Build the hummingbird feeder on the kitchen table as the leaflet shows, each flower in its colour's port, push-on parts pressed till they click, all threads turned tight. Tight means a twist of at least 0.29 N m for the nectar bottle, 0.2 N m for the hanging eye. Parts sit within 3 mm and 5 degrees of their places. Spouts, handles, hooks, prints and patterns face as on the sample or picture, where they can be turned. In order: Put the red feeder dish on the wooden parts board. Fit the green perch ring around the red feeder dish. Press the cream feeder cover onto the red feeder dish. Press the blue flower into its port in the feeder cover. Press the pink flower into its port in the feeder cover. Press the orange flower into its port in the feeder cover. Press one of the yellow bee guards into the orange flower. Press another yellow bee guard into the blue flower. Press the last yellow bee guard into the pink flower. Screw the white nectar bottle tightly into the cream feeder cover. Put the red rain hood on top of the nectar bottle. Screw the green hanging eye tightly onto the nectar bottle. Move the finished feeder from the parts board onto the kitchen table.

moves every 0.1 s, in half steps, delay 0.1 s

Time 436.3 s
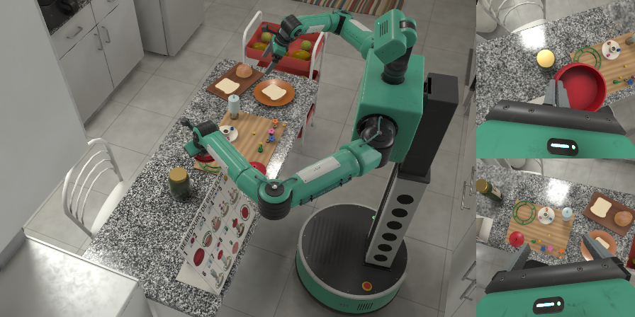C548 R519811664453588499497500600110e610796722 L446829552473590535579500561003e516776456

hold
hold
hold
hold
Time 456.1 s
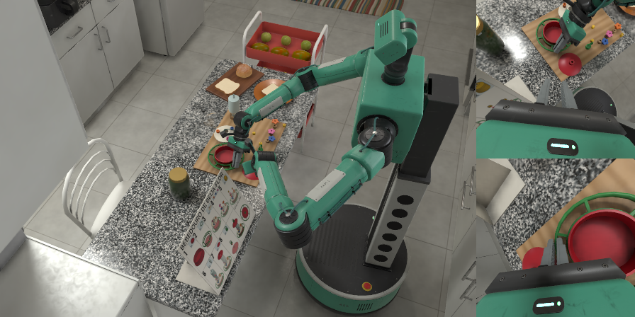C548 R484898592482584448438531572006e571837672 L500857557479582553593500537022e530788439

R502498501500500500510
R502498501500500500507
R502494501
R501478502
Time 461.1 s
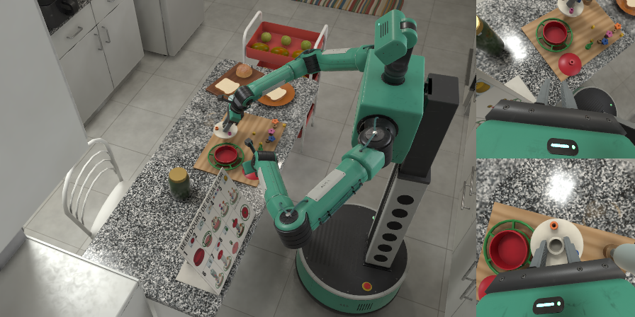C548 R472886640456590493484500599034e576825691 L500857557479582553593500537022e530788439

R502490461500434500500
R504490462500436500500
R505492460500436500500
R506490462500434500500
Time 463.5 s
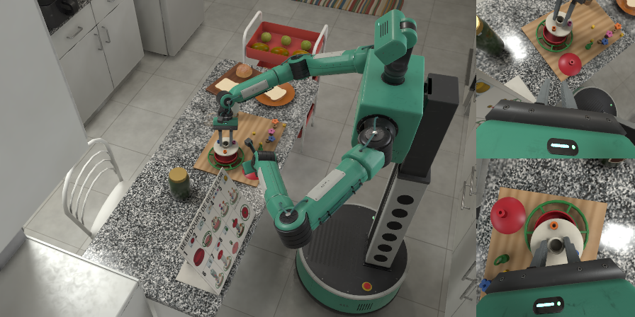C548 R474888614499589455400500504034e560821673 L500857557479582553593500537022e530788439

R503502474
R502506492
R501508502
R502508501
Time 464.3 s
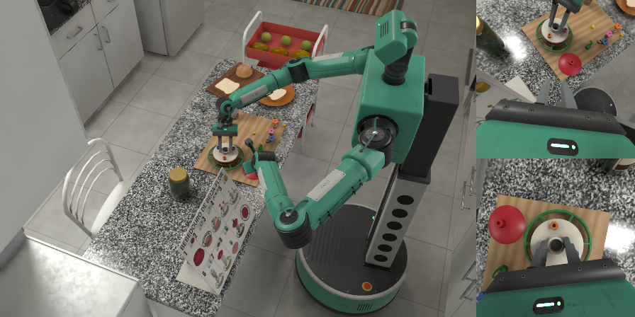C548 R473891608498590456400500504034e559823669 L500857556479582553593500537022e530788439

R505520504
R505526504
hold
hold
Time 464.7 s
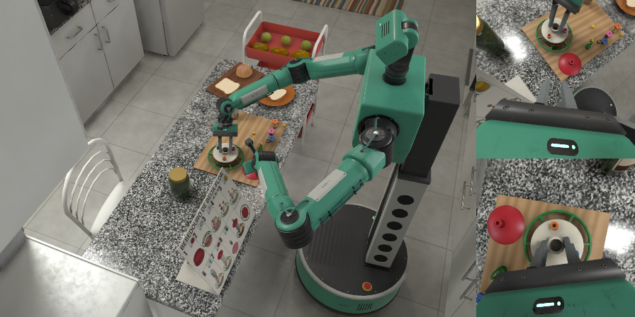C548 R473891608498589455400499504034e559823669 L501857556479582553593500537022e530788439

R505530504
R506534502
R506536502
R508540502
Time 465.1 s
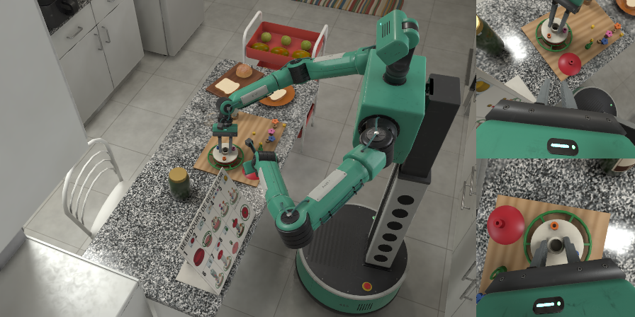C548 R473891608498589454400499504034e558823668 L501857556479582553593500537022e530788439

hold
hold
R508544502
R508546502
R510550503
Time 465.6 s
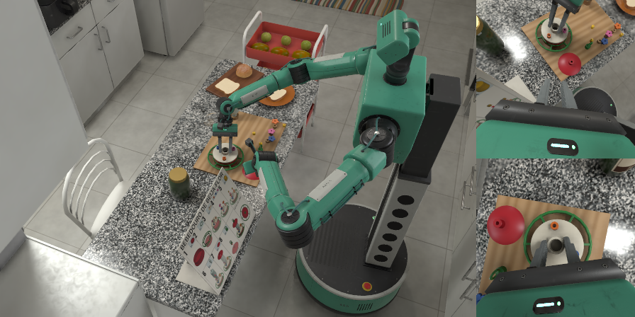C548 R473891608498589454400499504034e558823668 L501857556479582553593500537022e529788439

R510552503
hold
R510552503505502497500
hold
hold
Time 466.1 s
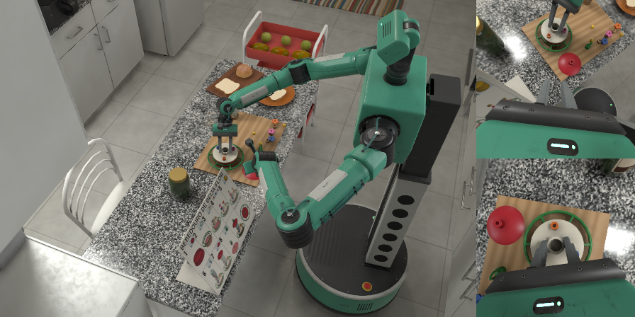C548 R473891608497588454400499504034e558823668 L501857556479582553593500537022e529788439

R510554503
R511556505
R511558505
R511558505
hold
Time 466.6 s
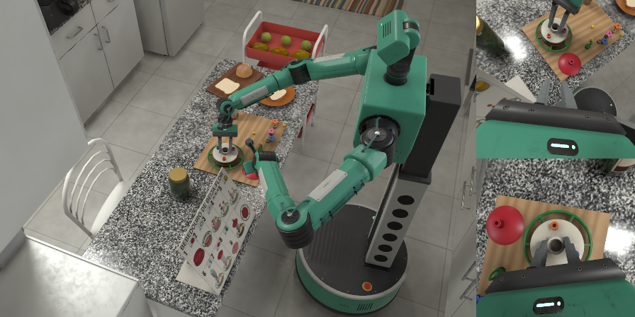C548 R473891608497588453400499504034e559824668 L501857556479582553593500537022e529788439

hold
hold
R514560504
hold
R514562504
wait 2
R513548506
R513530506
R513504506
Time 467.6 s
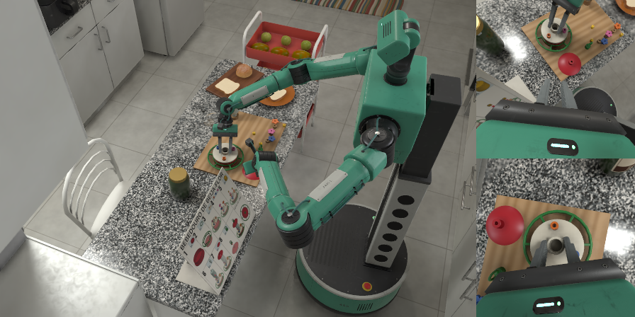C548 R473891608497588453400499504034e559824668 L501857556479582553593500537022e529788439

R513482512
R509474527
R505474543
R503488544
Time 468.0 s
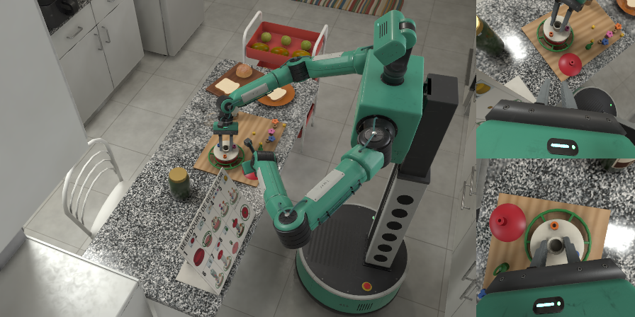C548 R474889611498590456400500504034e560822672 L500857557479582553593500537022e530788439

R501496535
R501500519
hold
hold
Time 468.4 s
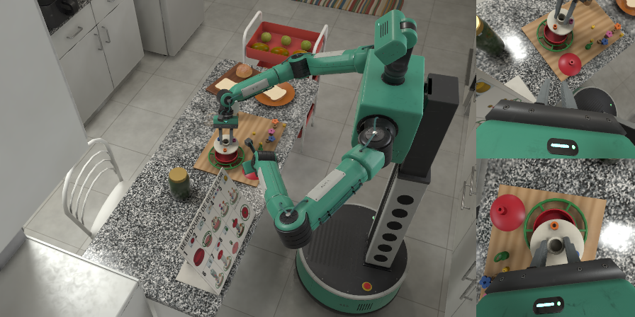C548 R474888618498589455400500504034e561821675 L500857557479582553593500537022e530788439

hold
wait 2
R503500503
hold
R502500501
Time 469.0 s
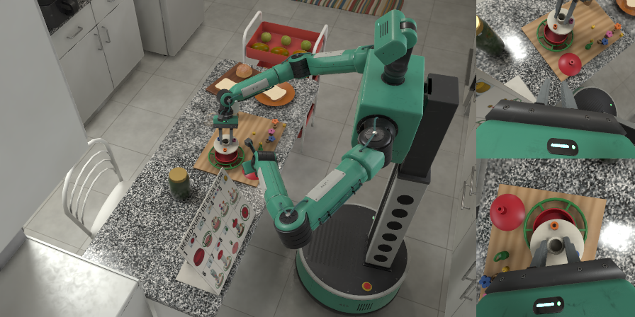C548 R474888618498590456400500504034e561821676 L500857557479582553593500537022e530788439

hold
hold
hold
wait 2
R503500482
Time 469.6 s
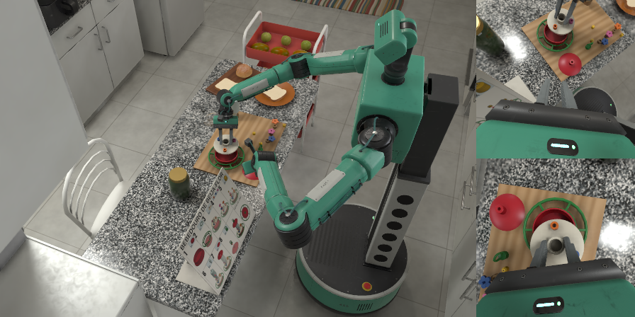C548 R474888618498590455400500504034e561821675 L500857557479582553593500537022e530788439

R503500466
R504500455
R501500459
R501504473
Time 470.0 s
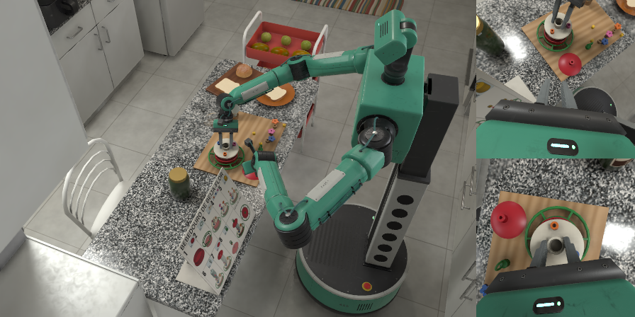C548 R474888610498590456400500504034e559822672 L500857556479582553593500537022e530788439

R502506492
R504508501
R504508501
R502510501
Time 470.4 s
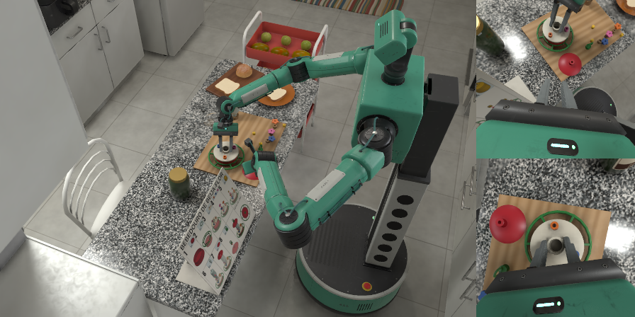C548 R474890608498590455400500504034e559822670 L500857557479582553593500537022e530788439

R502510501
R504510501
R505514504
R505518504
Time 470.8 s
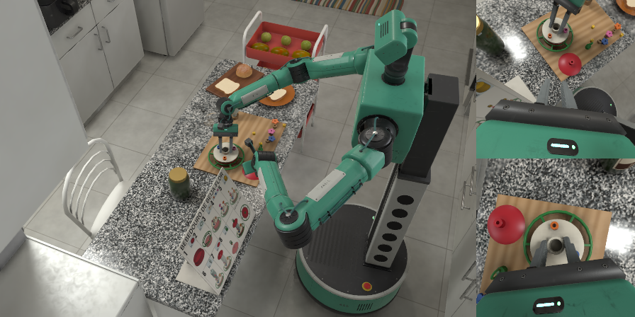C548 R474891608498589454400499504034e559823670 L500857556479582553593500537022e530788439

R503520503
R504518501
hold
hold
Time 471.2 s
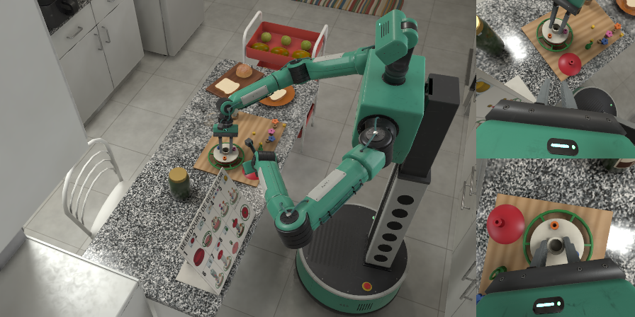C548 R474892608498589454400500504034e559823669 L500857556479582553593500537022e530788439

R503522503
R505528504
R505532504
R505536504
R505538504
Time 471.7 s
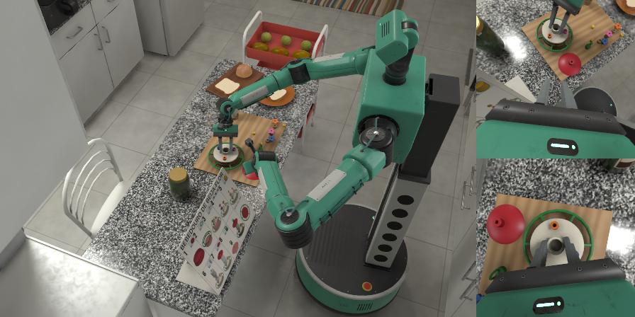C548 R474892608498589454400500504034e559824668 L501857556479582553593500537022e530788439

hold
hold
R506518502
R506502502
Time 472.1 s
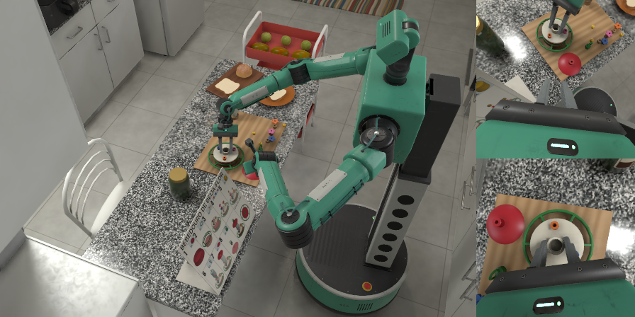C548 R474892608498589454400500504034e559824668 L501857556479582553593500537022e530788439

R506498502
hold
hold
hold
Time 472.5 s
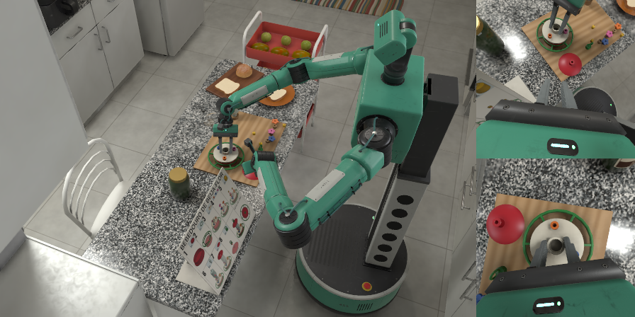C548 R474892608498589455400500504034e559823670 L500857557479582553593500537022e530788439

hold
hold
R503500503502500501510
R503500503502500501507
hold
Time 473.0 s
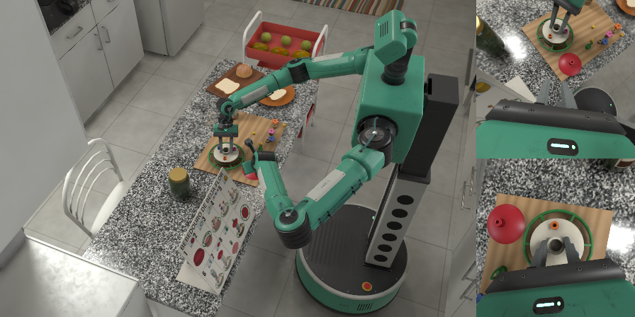C548 R474892608498589455400500504043e559823670 L500857557479582553593500537022e530788439

hold
R502488501
R502470501
R511454505500502500500
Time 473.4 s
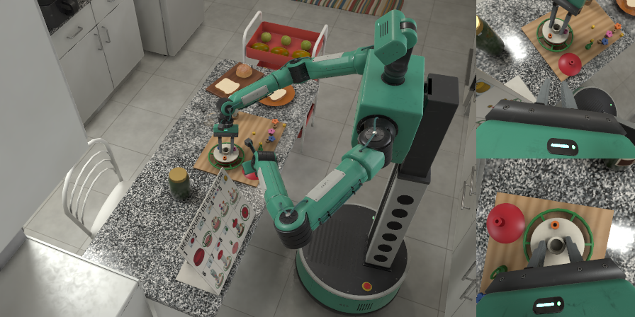C548 R474892608498590456400500504041e559823670 L500857557479582553593500537022e530788439

R528446512500504500500
R551458524500510500500
R579484538500514500500
R599506548500518500500
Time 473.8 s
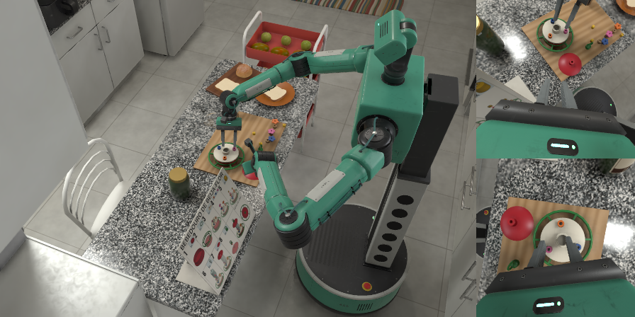C548 R481882612496590456400500510041e567820684 L500857556479582553593500537022e530788439

R604510551500518500500
R607512550501518498500
R605512547501518498500
R603512547502518499500
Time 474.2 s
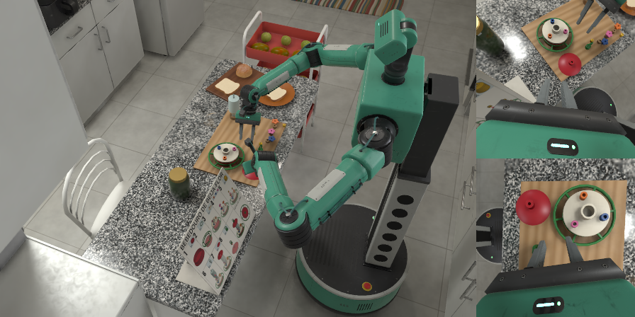C548 R503884623490590458403500523041e587821702 L500857557479582553593500537022e530788439

R601512548502518499500
R594510544501518498500
R581510538500514500500
R557514528500510500500
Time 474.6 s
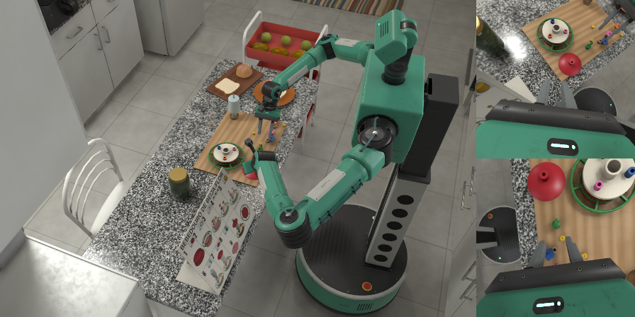C548 R523887632485591461407500536041e605819712 L500857557479582553593500537022e530788439

R529524514
R512524503
hold
hold
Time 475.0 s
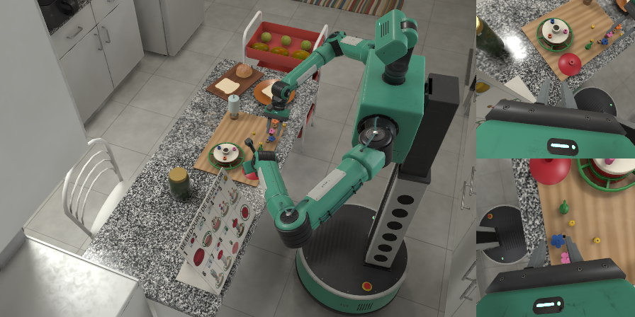C548 R529891635484591461408500539041e609819713 L500857557479582553593500537022e530788439

hold
hold
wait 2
R499498498
hold
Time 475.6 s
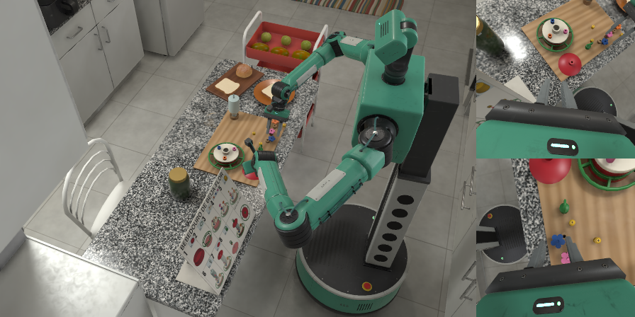C548 R529891635484591461408500539041e609819713 L500857557479582553593500537022e530788439

hold
hold
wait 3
R500502500500512500500
R499504498500524500500
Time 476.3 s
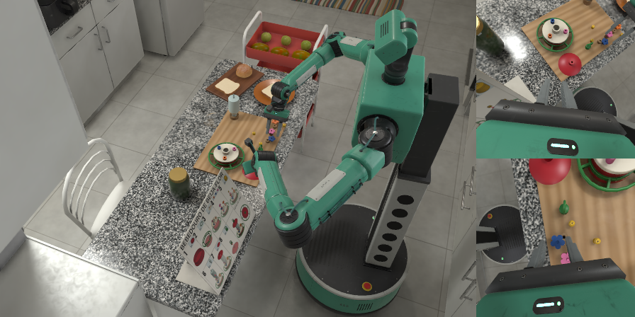C548 R529891635483591462409500542041e609820713 L500857557479582553593500537022e530788439

R499508498500534500500
R499512498500540500500
R498514499500538500500
R499514498500532500500
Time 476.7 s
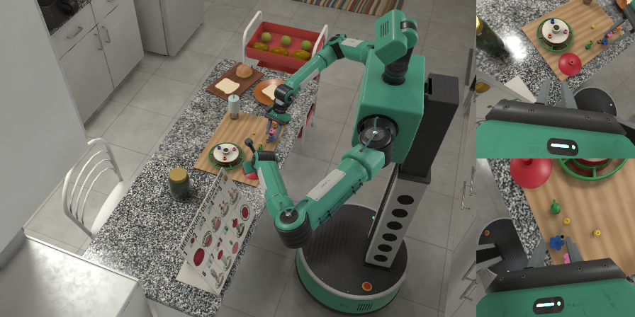C548 R528894635474591468423501564041e611823712 L500857557479582553593500537022e530788439

R500520500501520502500
R502526501
R502518501
R502506499500500500500
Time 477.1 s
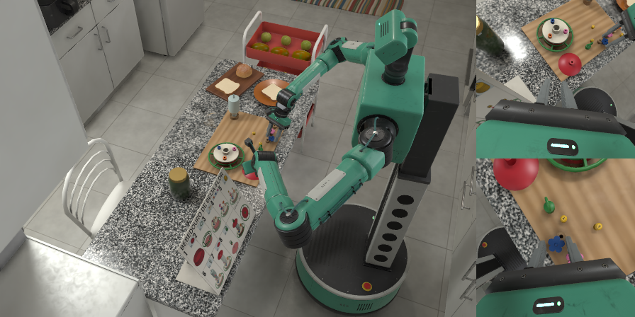C548 R528898634470591471429500571041e612826711 L500857557479582553593500537022e530788439

hold
R502498501
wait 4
R502498501
hold
hold
R502498501500500500497
R502498501500500500496
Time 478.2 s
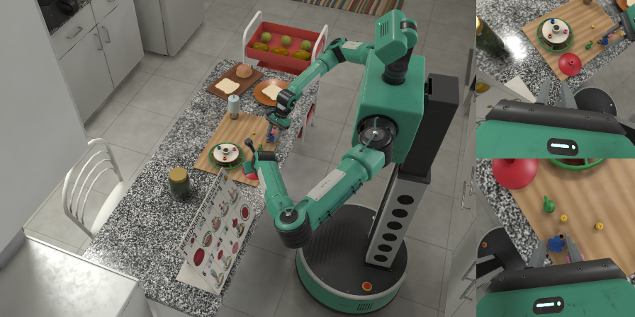C548 R528899635471591471429500571041e612826711 L500857557479582553593500537022e530788439

hold
R500498500500500500497
hold
R502500499500500500497
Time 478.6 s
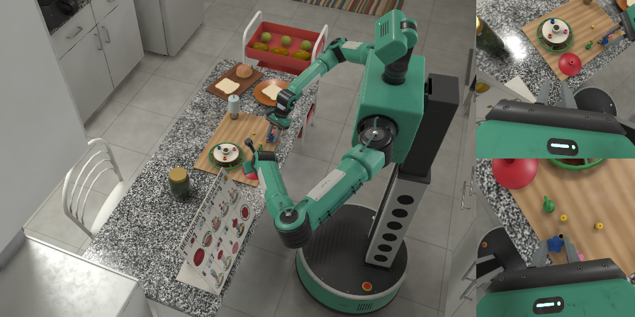C548 R528898635471591471429500571034e612826711 L500857557479582553593500537022e530788439

R502500499
hold
R502500501500500500497
hold
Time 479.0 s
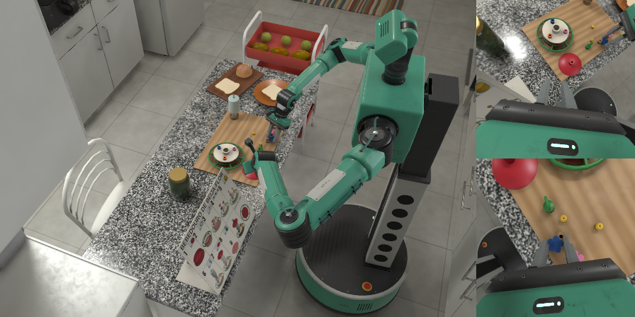C548 R528898635471591471429500571030e612826711 L500857557479582553593500537022e530788439

hold
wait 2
R502498501500500500497
R502496501500500500509
R501478498500500500497
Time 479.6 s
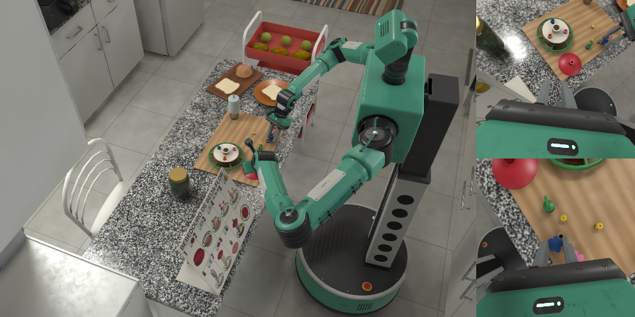C548 R528898635471591471429500571028e612826711 L500857557479582553593500537022e530788439

R495458496500504500509
R466452487500516500500
R434456476500528500500
R406462466500540500500e419522455
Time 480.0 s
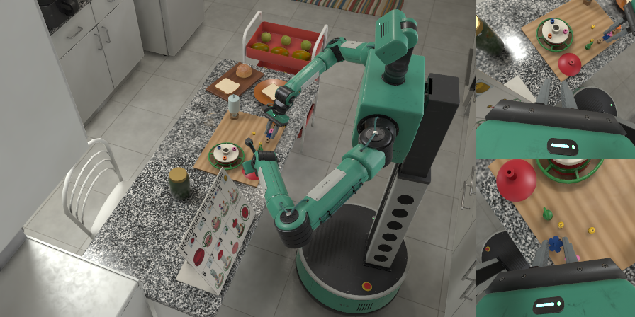C548 R521890632468591474437500578029e606827709 L500857557479582553593500537022e530788439

R390468464500548500500
R384468460501550502500
R386466461501550502500
R388468461501552502500
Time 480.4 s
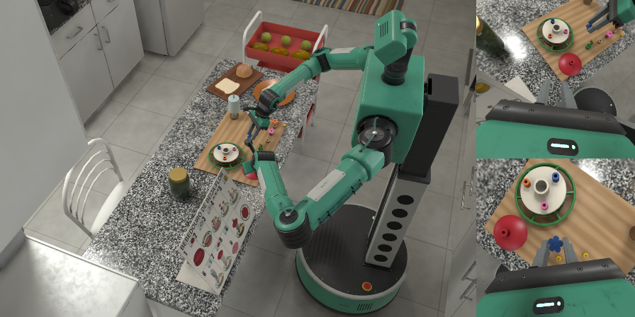C548 R496883624461591487468500595029e587832695 L500857557479582553593500537022e530788439

R390470464499550502500
R403480467499544502500
R421490472501536502500
R457512484501522502500
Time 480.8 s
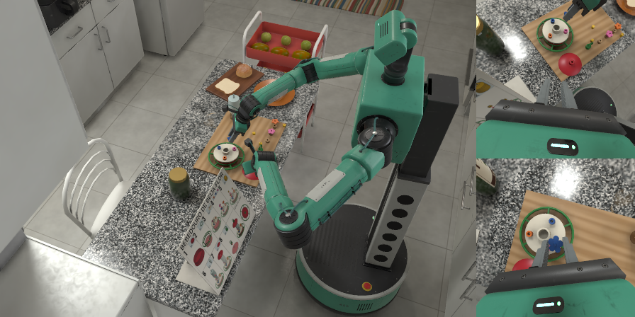C548 R475879617459591500500500600029e570832677 L500857557479582553593500537022e530788439

R486526496
R501524504
hold
hold
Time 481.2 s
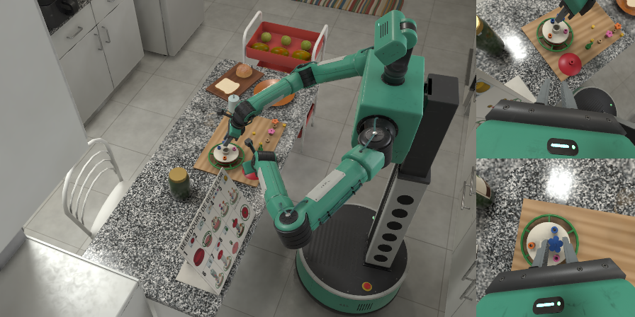C548 R473883616458591502504500600029e569834674 L500857557479582553593500537022e530788439

hold
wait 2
R504498501
hold
hold
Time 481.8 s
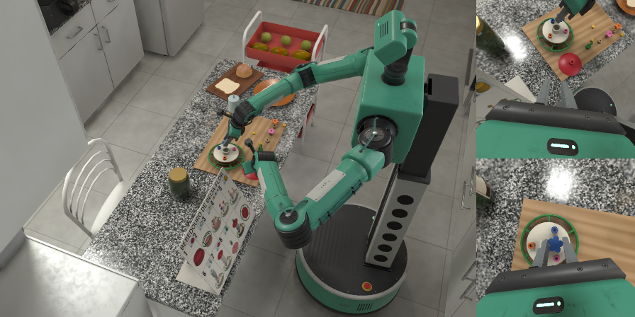C548 R473883616458591502504500600029e569834674 L500857557479582553593500537022e530788439

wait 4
R487500503
R470504502
R462504502
R466502501500500500500
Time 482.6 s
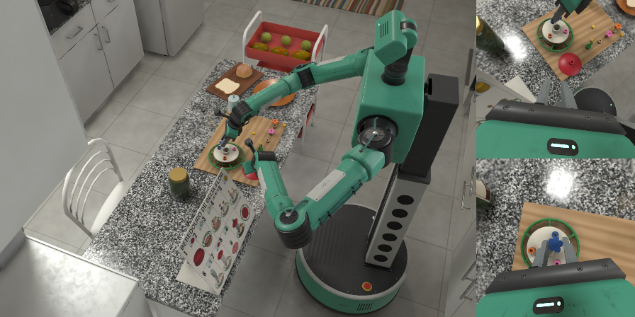C548 R468884616459591502504500600029e566833671 L500857557479582553593500537022e530788439

R481504503
R496506501
R504508501500500500509
R504506501
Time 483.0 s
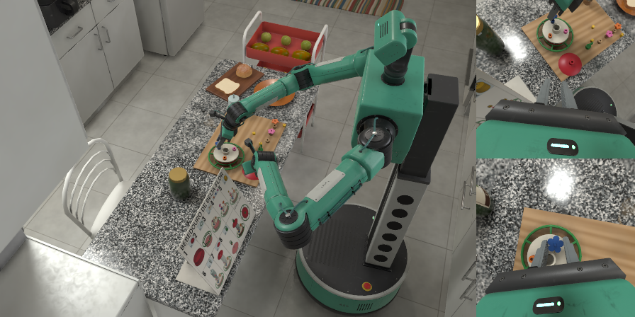C548 R465886616459591502504500600032e565833669 L500857557479582553593500537022e530788439

R504506501500500500509
R502506501
R502504501
hold
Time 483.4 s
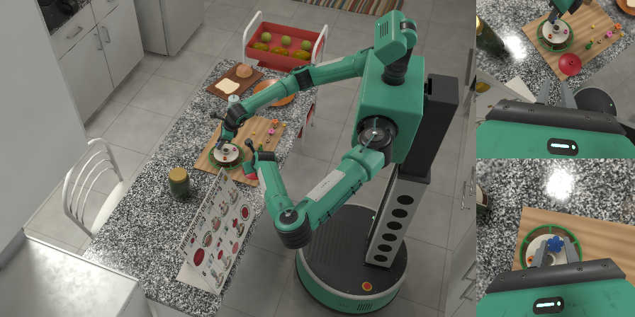C548 R465888616459591502504500600033e565833668 L500857557479582553593500537022e530788439

R503498503500500500509
hold
hold
hold
R502504501499500502506
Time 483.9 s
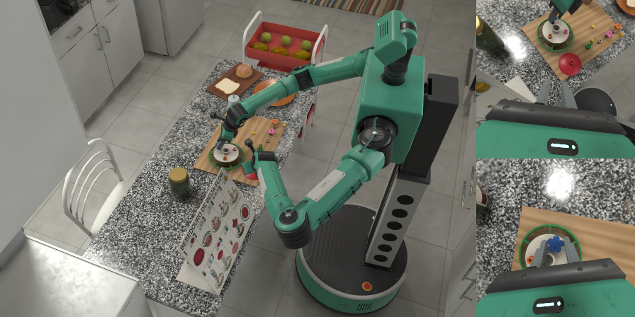C548 R465888616459591502504500600033e565833669 L500857557479582553593500537022e530788439

R502510501
R504512501
R504512501
R504512501
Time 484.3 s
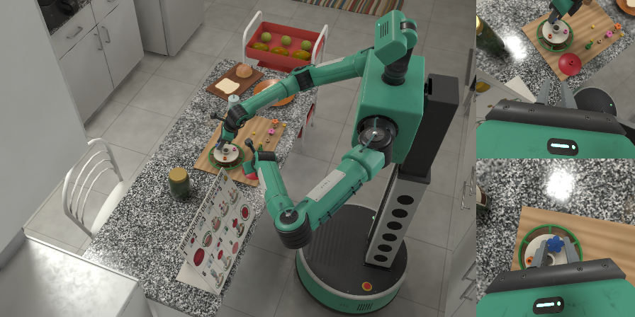C548 R465889616458591502504500600033e566834668 L500857556479582553593500537022e530788439

hold
hold
R504504501
R504498501
R503496503
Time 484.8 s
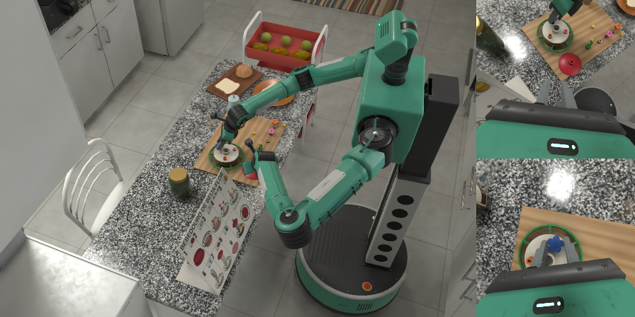C548 R465889616458591502504500600033e566834668 L500857557479582553593500537022e530788439

hold
hold
hold
hold
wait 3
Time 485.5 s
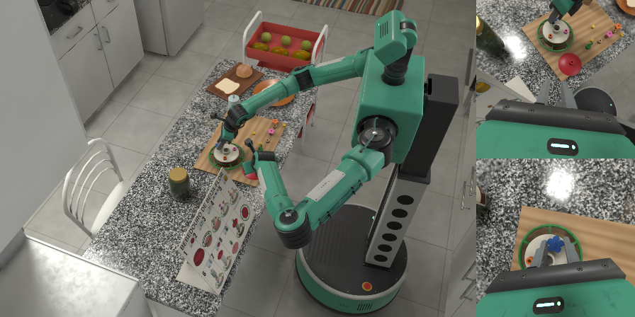C548 R465889617458591502504500600033e566834669 L500857557479582553593500537022e530788439

hold
hold
R502496501500500500510
R502496501500500500507
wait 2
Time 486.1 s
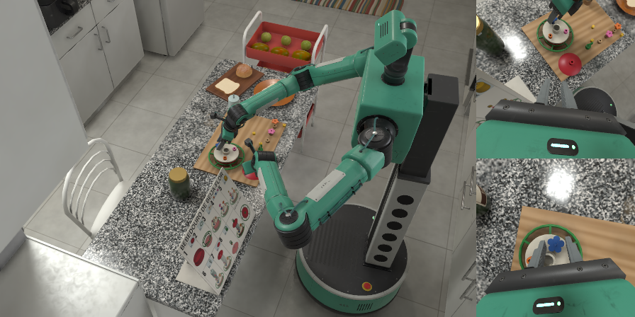C548 R465888616458591502504500600040e565833669 L500857557479582553593500537022e530788439

R504488501
R506470502
R522464510500496500500
R553476525500492500500
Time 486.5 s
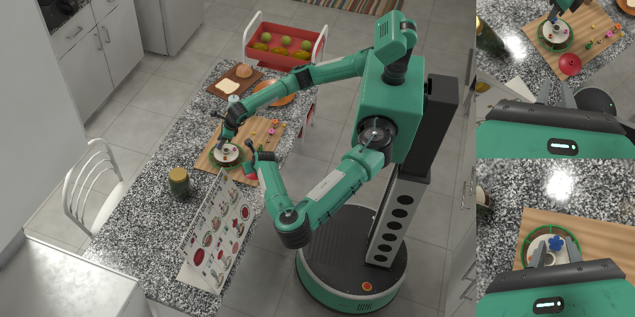C548 R467884617458591501503500600040e566832671 L500857556479582553593500537022e530788439

R583494539500486500500
R601504546499482498500
R609506550499480498500
R611508551501480498500
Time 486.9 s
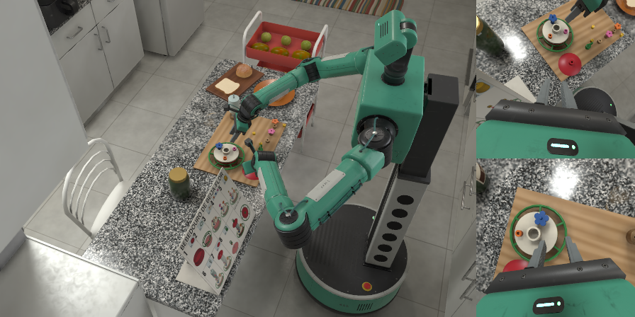C548 R486883626459591496491500600040e581833688 L500857557479582553593500537022e530788439

R611510551501480498500
R611508551500482500500
R611508551500482500500
R611508551499480498500e594464567
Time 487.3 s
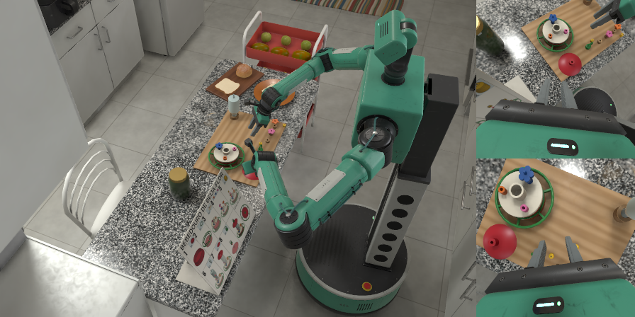C548 R509885637460591491477499597040e601831704 L500857557479582553593500537022e530788439

R601508546499482498500
R587508540501484498500
R565514528501488498500
R535522516500494500500
